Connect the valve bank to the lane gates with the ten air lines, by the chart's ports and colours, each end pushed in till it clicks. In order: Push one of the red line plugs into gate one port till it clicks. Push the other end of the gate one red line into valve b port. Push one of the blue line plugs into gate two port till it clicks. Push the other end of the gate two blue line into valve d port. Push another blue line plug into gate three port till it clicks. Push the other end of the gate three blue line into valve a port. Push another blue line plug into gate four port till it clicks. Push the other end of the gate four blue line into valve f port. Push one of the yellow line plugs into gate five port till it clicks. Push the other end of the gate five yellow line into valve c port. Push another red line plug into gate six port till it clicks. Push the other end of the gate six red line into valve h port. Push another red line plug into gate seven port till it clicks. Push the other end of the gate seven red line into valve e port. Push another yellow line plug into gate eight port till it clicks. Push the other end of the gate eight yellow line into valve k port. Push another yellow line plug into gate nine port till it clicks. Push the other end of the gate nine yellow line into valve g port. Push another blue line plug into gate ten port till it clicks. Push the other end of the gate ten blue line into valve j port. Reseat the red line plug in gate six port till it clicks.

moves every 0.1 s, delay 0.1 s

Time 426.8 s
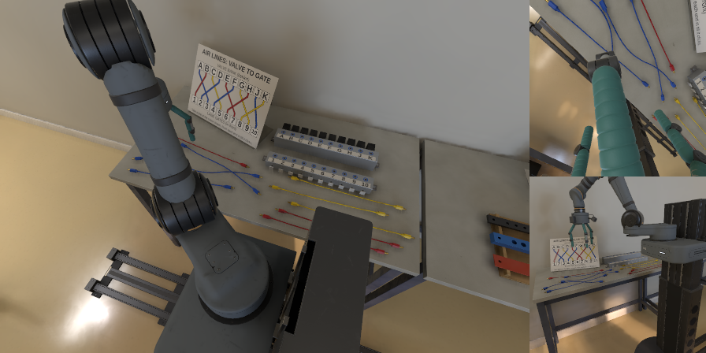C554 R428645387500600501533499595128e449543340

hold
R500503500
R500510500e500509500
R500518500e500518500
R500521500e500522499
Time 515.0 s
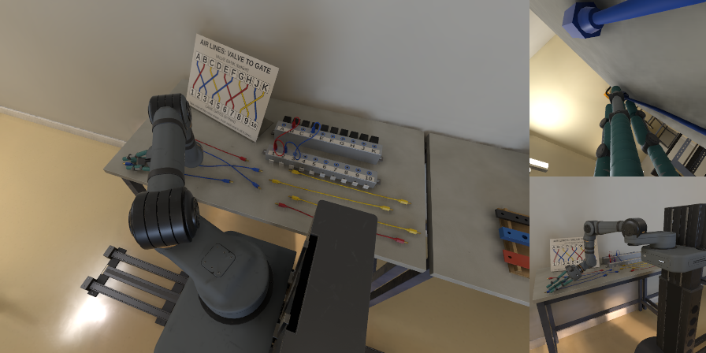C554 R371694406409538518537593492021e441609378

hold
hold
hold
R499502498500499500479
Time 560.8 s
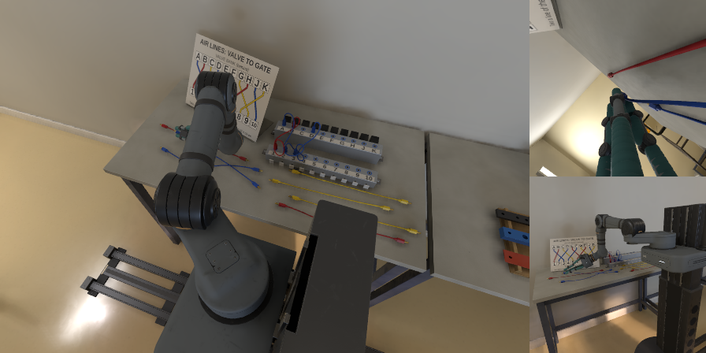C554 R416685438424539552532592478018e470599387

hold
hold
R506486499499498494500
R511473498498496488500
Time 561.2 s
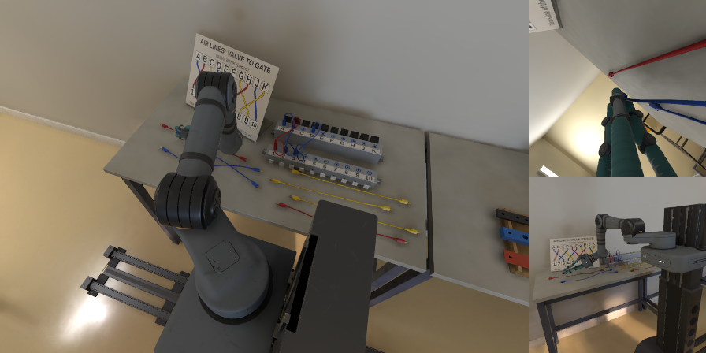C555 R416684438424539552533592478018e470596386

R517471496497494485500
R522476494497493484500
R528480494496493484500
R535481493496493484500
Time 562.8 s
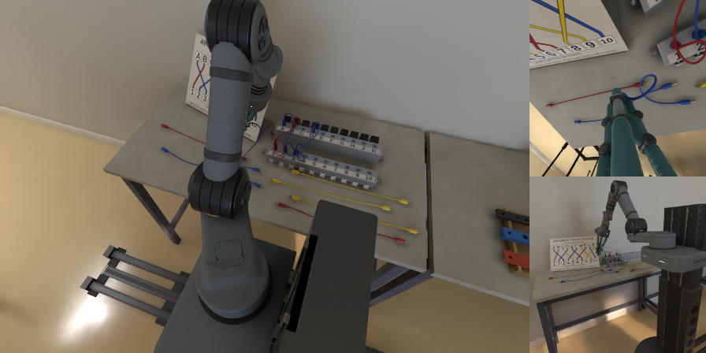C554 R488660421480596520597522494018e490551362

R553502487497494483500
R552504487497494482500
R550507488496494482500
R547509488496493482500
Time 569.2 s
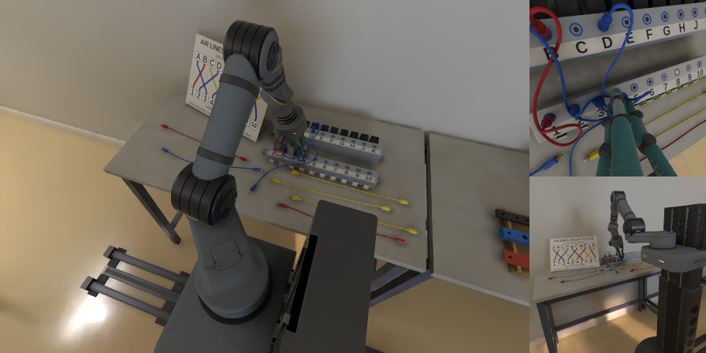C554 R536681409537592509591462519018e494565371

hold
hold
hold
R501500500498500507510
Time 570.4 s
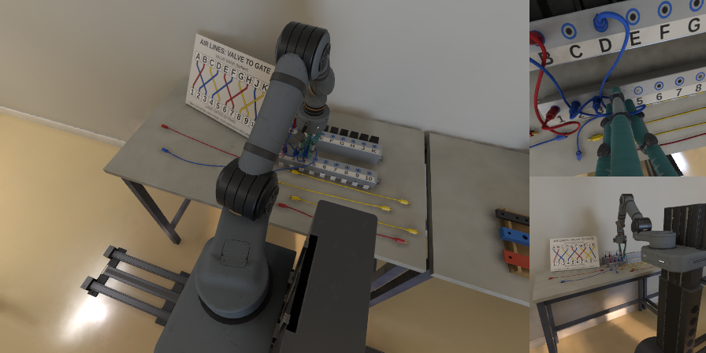C555 R539682409501600500598499521022e518567373

R500500500500500500478
hold
hold
hold
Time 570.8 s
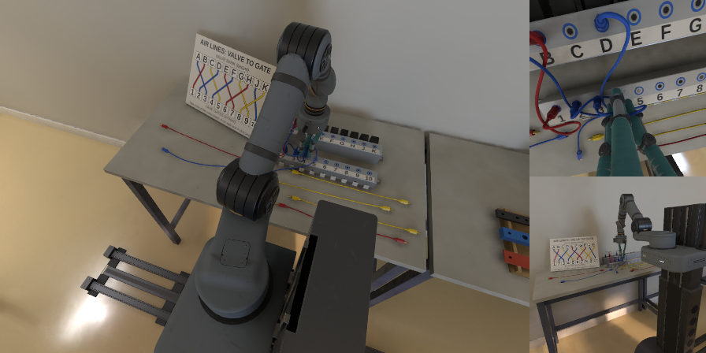C555 R540682409501600500598499521013e519567373

hold
hold
R500500500
R500503500
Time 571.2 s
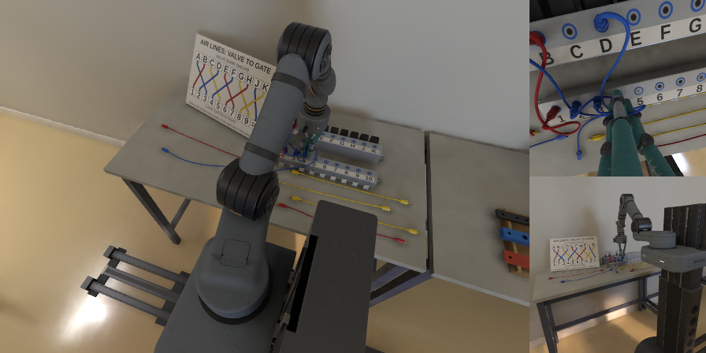C555 R540682410501600500598499521012e519567373

R500506500
R500510500
R500512500
R500513500
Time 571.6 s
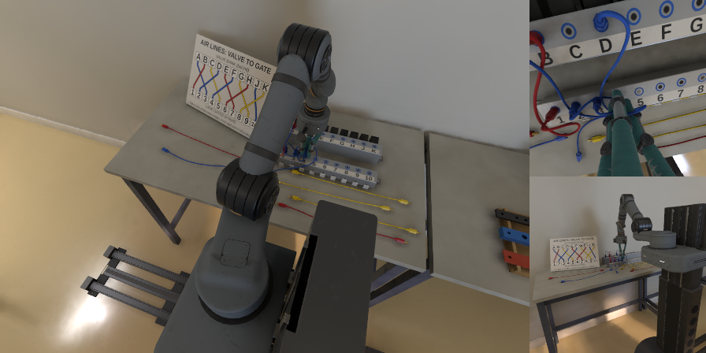C554 R540684410501600501598499521012e520568375

R500511500
hold
R499510501
R499506501
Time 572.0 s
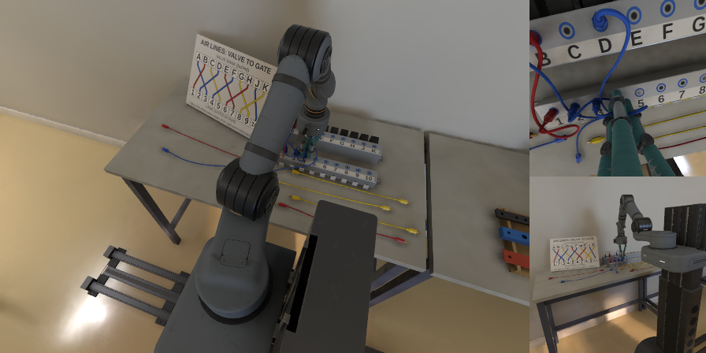C554 R540684410501600501598499521012e520568375

R499501501
R499499501
R499498501
hold
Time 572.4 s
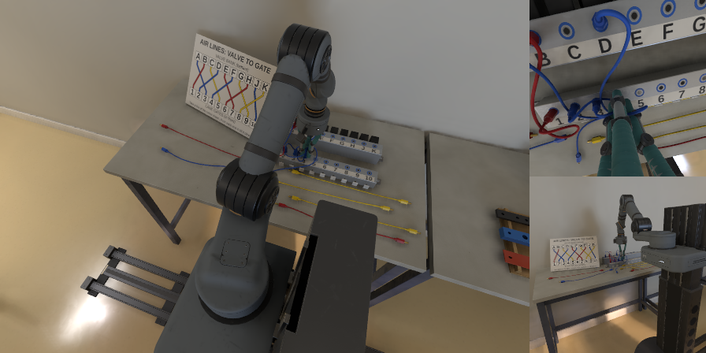C555 R540684409501600500598499521012e519568374

hold
R499498501500500500515
hold
hold
hold
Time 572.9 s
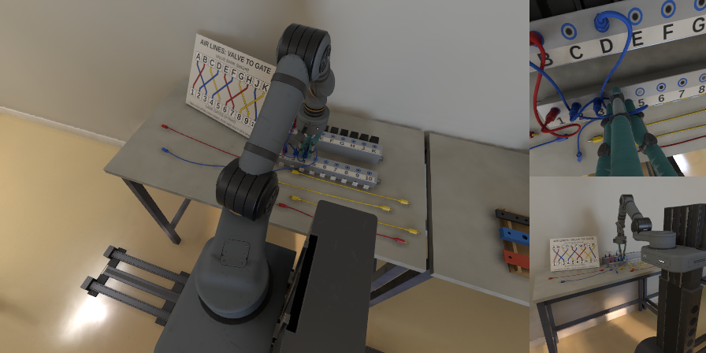C554 R539683410501600500598499521027e519568374

R501500499
hold
R500490499501500500503
R499473498
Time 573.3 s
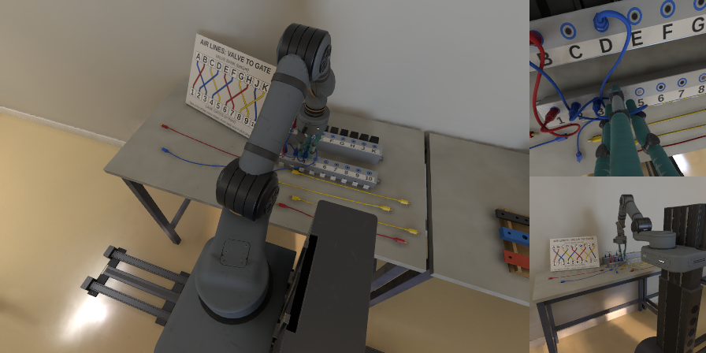C555 R539682409501600500598499521027e519566373

R498458496
R497450494
R493454493497497503500
R488465492494491507500
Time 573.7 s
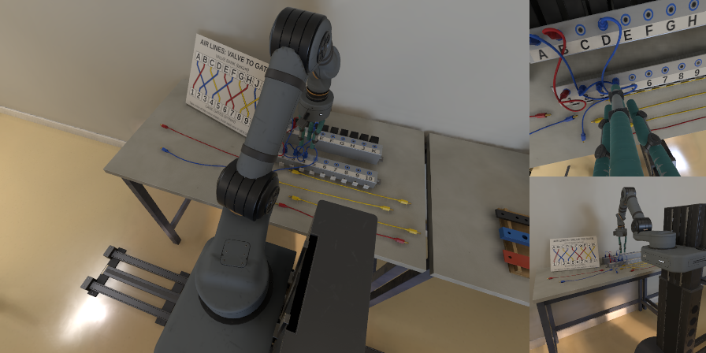C554 R538662407500600500597500522030e515556365

R483478492492487510500
R479487490492486510500
R474494489492486511500
R470499487492486511500
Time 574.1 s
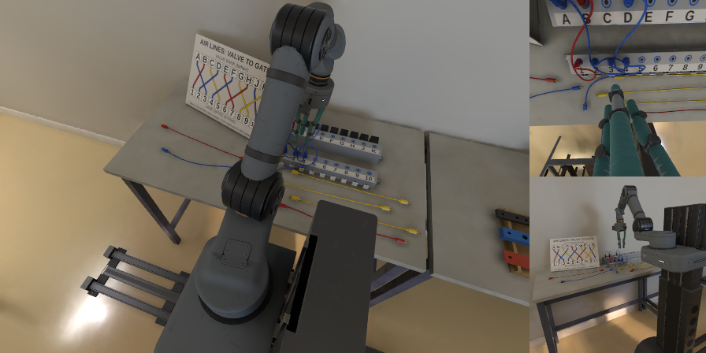C554 R529655403487598487590517541030e515556365

R469504487492486510500
R468509487492486510500
R467513487492486511500
R467516486492486511500
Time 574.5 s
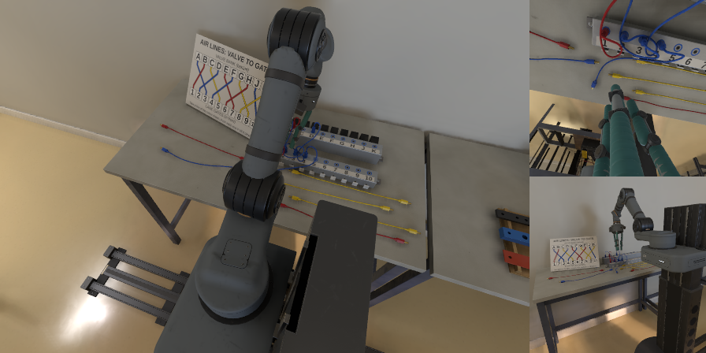C554 R515658397476593472575536556030e514560371

R469520487493486510500
R470523487493486510500
R474526488492486510500
R478529489492486510500
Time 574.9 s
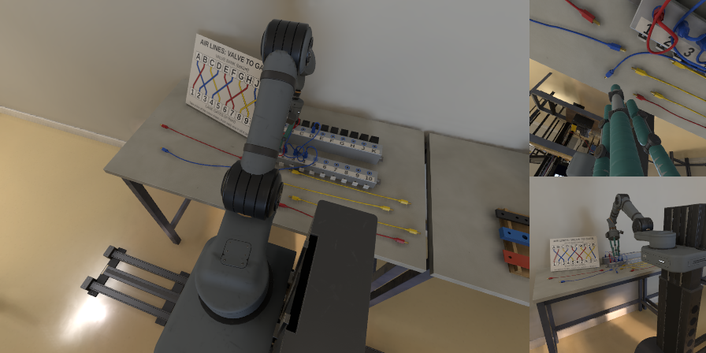C554 R502668391471585455555553565030e510570380

R483531490494487509500
R488533491496490507500
R492525494497494505500
R497511498
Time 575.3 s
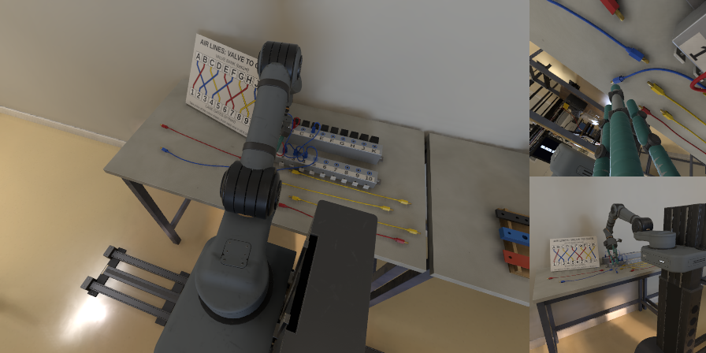C555 R496681387469577443537564567030e508585388

R500502500
hold
hold
R495511491501505499500
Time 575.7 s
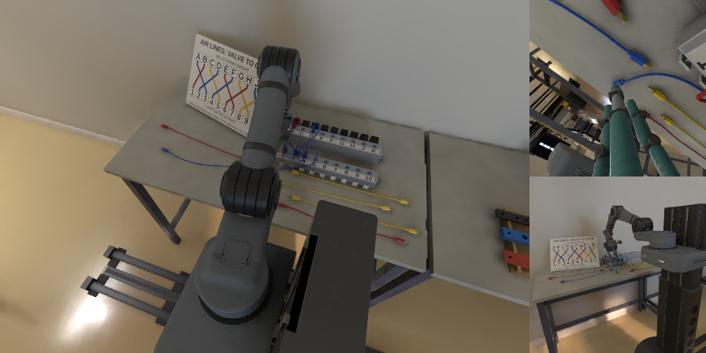C554 R496682388469577444537564567030e508585388

R489521481502510499500
R490522481502508499500
R494519488502504499496
R497514496501501500500
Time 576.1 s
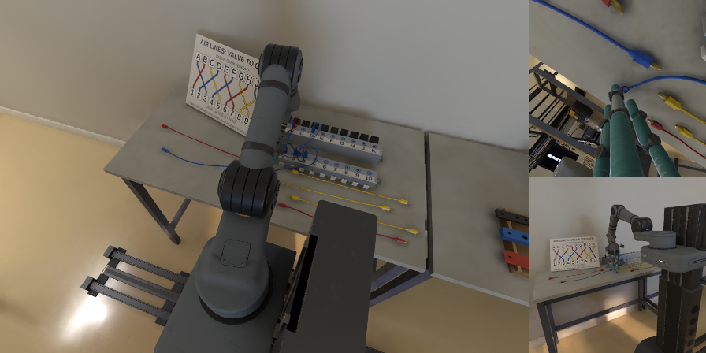C554 R492691381465579449545562564029e509584388

R500509500
R501504501
hold
R500501500500500500495
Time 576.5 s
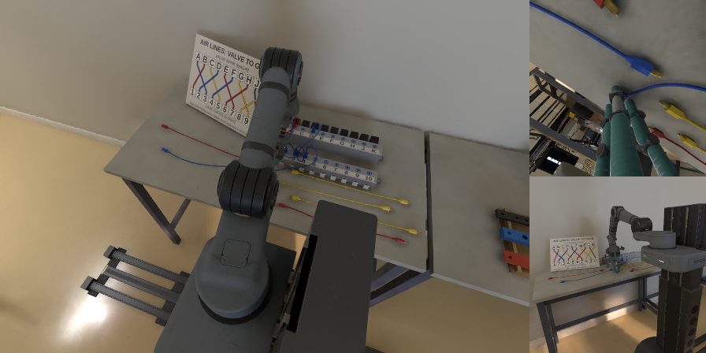C554 R492693381464579449545562564026e510586388

hold
R500501500
hold
R500501500500500500479
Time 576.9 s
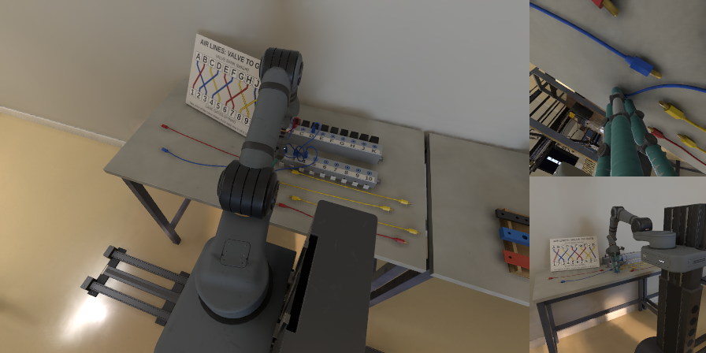C554 R492694380464578449545562564021e510586388

hold
hold
hold
hold
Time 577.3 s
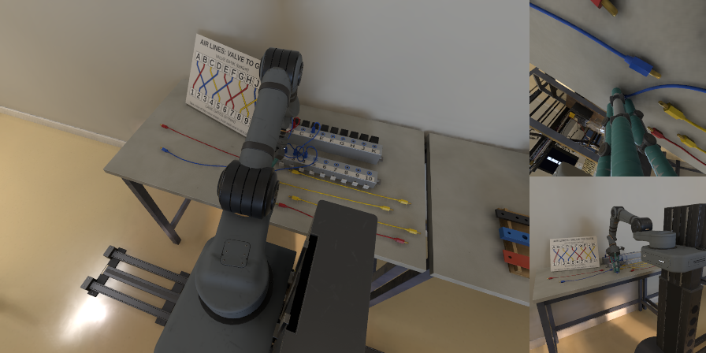C554 R492694380464578449545562564018e510586388

hold
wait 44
R500497500
R500491500
R500484500
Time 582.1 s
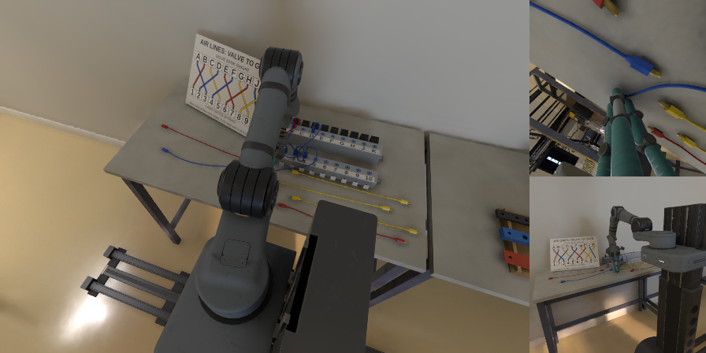C555 R492692380464578449545562564018e509585388

R500478500
R500481500
R500491499
hold
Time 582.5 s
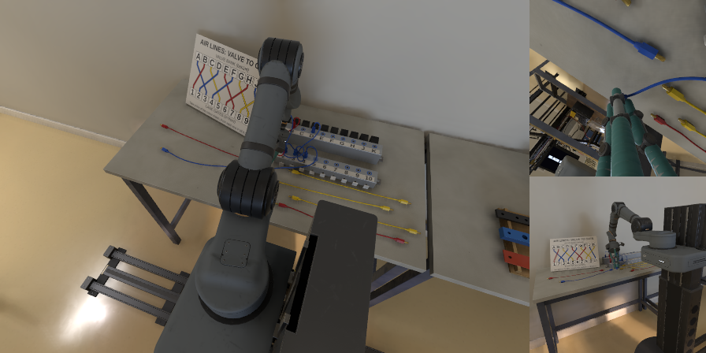C554 R492685380464579450545562565018e509579386

hold
hold
hold
R505485508502502495500
R511471516504505490500
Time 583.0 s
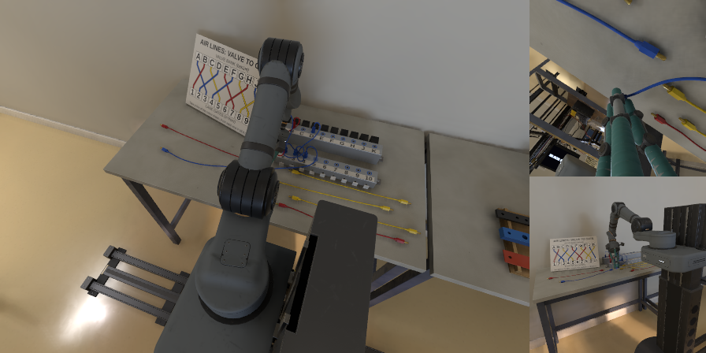C555 R492684381465579449546562564018e508577384

R514471519506507487500
R515478520506508485500
R516482522506508484500
R517484524507508484500
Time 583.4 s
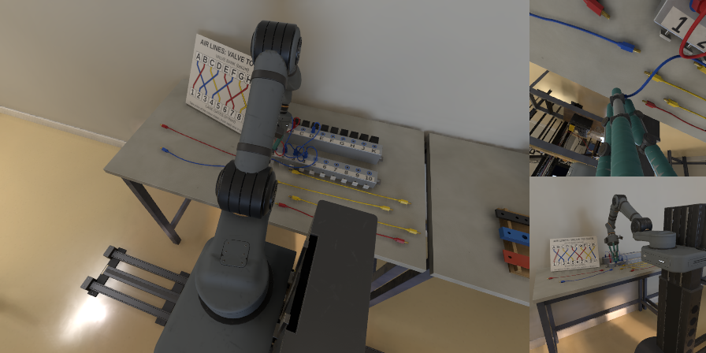C554 R498673390477589461564544563018e504565378

R517485524507508484500e492487490
R518486524507508484500
R519487524507508484500
R519488524507508485500
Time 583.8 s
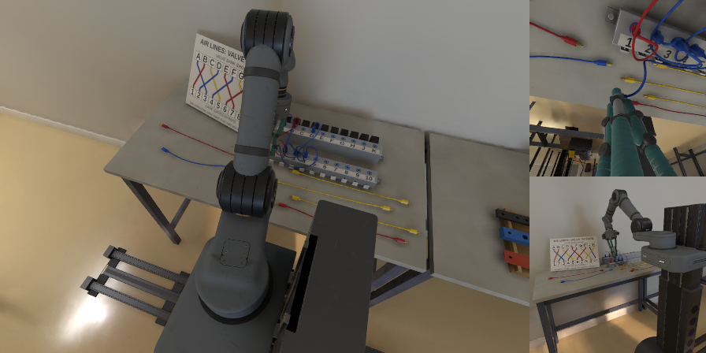C554 R506666400495596473580520557018e500560374

R520489524507508484500
R522490522507509484500
R524491521507508484500
R525492520507508484500
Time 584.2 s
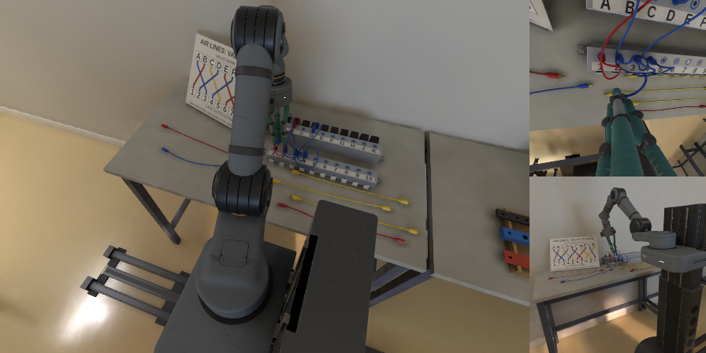C554 R516661410515597482588495546018e496559374

R526493520507508484500
R528495519507508483500
R529496517507508483500
R530497515507508484500
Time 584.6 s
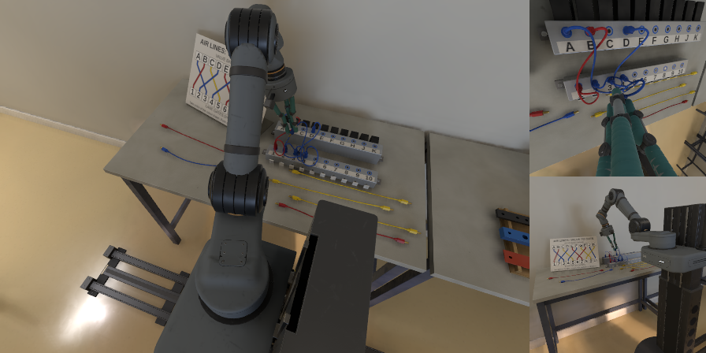C554 R528658419536592489589469533018e493562377

R531499513507508484500
R532500512507508483500
R532502512507508483500
R532503511507508484500
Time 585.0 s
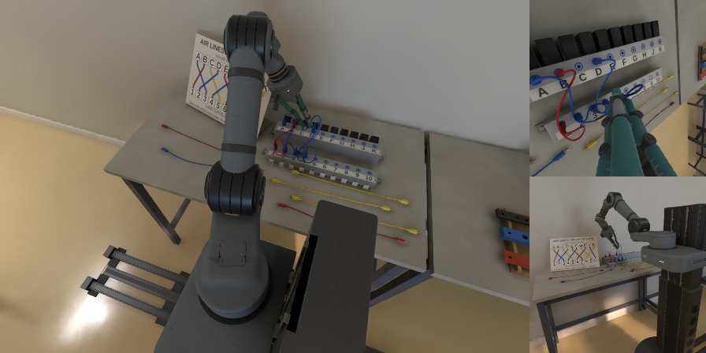C554 R541657424556582492582446517018e493568381

R533505510507508484500
R533507510507508484500
R534514510506507486500
R534520510504505489500
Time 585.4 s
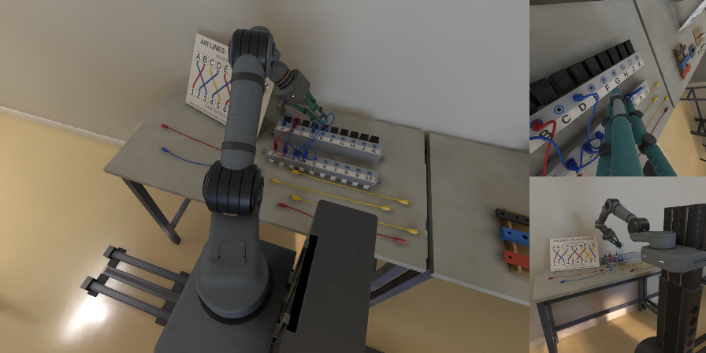C554 R556660429572568491569427501018e495580388

R525523507502502494500
R512523503501500498500
R503514500
hold
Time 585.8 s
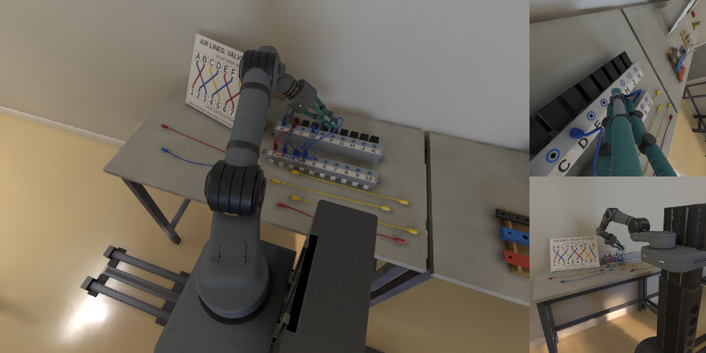C555 R564669432577563490563422496018e498590391

hold
hold
hold
hold
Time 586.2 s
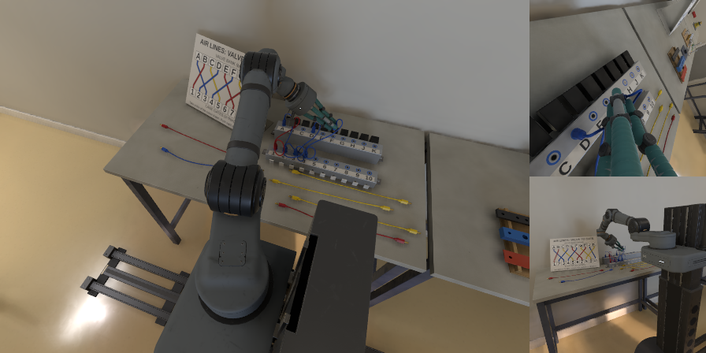C555 R564669432577563490563422496018e498590391

hold
R501501499
hold
hold
hold
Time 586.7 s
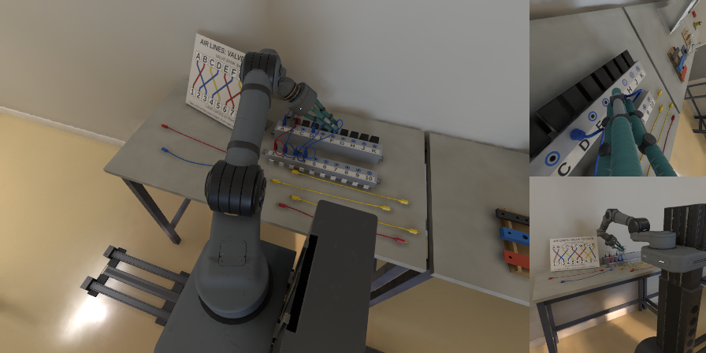C554 R565670431577563490563422496018e498590391

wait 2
R500506499
R500511497
R501511498
R500508500
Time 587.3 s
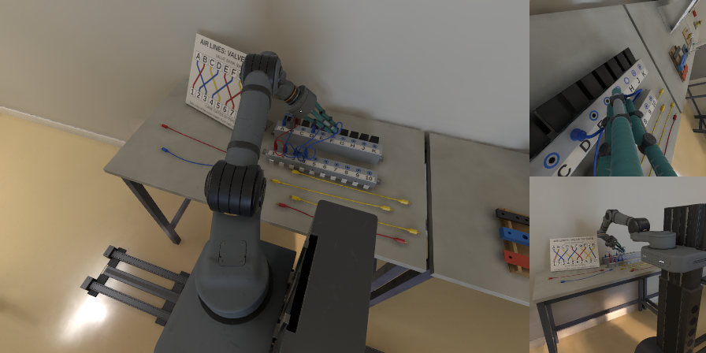C555 R565673431577563490563422496018e498592392

R500506500
R500506500
R500506500
R500506500
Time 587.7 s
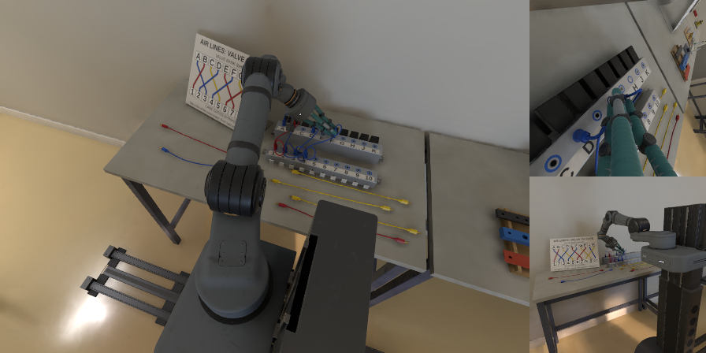C554 R565675431577563490563422496018e498594392

R500506500
hold
hold
hold
R500500500501500507510
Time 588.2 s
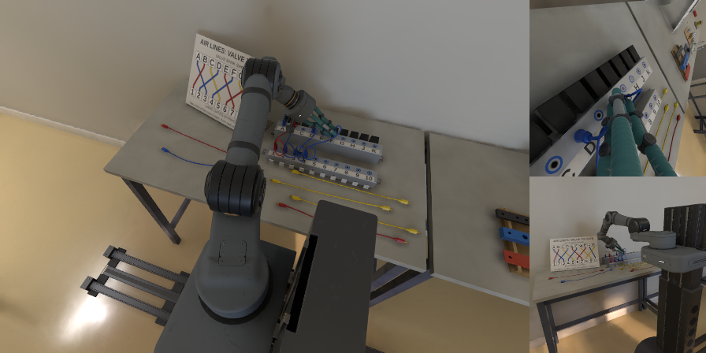C554 R565676431578562490562422496018e498595393

R500499500502500514504
R501497500502500517500
R500497500502499517500
R501497500502499517500
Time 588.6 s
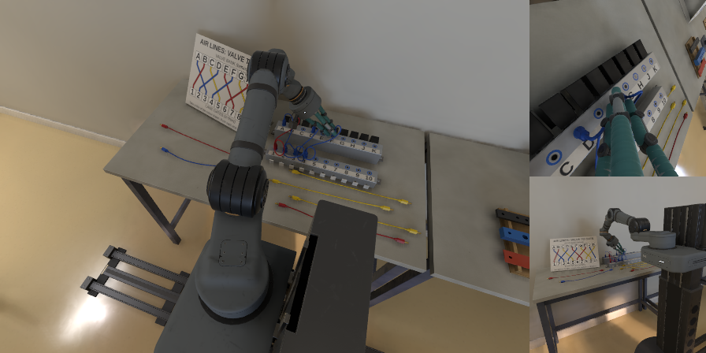C554 R565676431564576492576435495022e505586389

R501498500502500517500
R501498501502500518500
R501498501502499518500
R501498501502499517500
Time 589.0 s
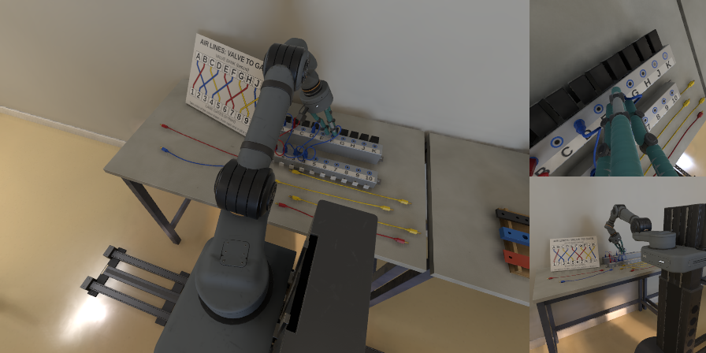C555 R565675431543590495590457494022e516582385

R501499500502500517500
R503501500502500518500
R505502500502499518500
R506503500502499518500
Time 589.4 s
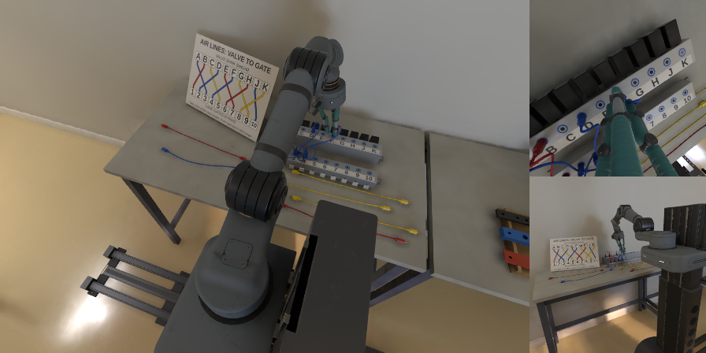C555 R566674431519598498598481494022e529586382

R505503500502500516500
R503502500502500510500
R500501500
R499500500500500501500
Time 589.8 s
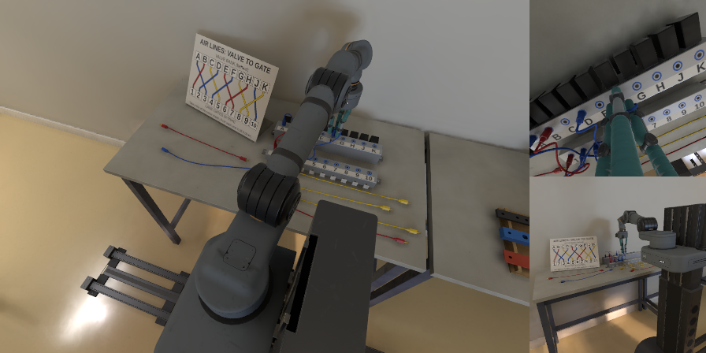C554 R568675430501600500600499494022e537594380

R500500500500500500478
hold
hold
hold
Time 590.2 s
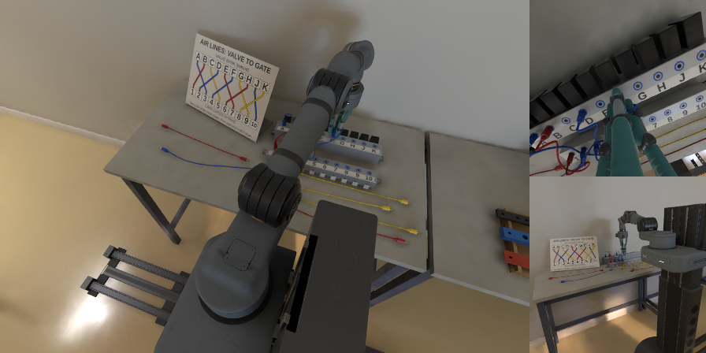C554 R568675430501600500600499494013e538595380

R499500501
hold
hold
R499504501
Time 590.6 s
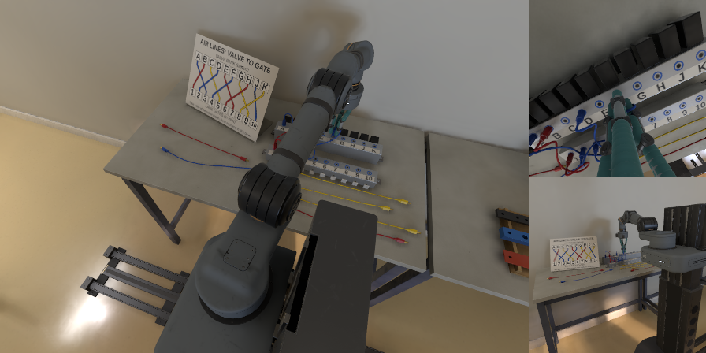C554 R568675430501600500600499494012e538594380

R499507501
R499511501
R499513501
R499514501e498509503
